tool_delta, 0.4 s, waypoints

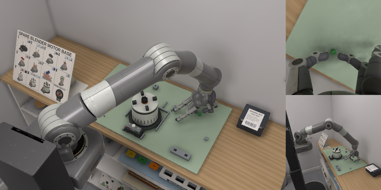R 266 1165 966, -2 100 9, -99 0 -16, 25, tips 0 -25 158, 30 123 158, 0 23 159, -30 123 159. Base. Camera 1197, -2 73 68, 100 2 0

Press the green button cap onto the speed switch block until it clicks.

R501501515500500500501t500500500i500502498m500500500r500503497
